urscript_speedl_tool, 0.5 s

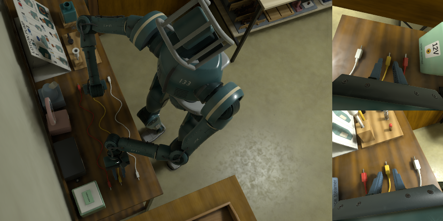R -199 1781 848, -17 82 55, 95 -1 32, 28. L -42 1781 372, 16 82 -55, -95 -2 -31, 28. Base. Camera 1811, 9 92 37, 99 -10 0

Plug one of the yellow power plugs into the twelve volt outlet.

speedl(in_tool([-0.004, -0.001, 0.031, 0.00, 0.00, 0.00]), a=5) # right
rq_move(191) # right
speedl(in_tool([-0.001, 0.001, 0.023, 0.00, 0.00, 0.00]), a=5) # left
rq_move(189) # left
set_base([0.000, 0.000, 0.000])
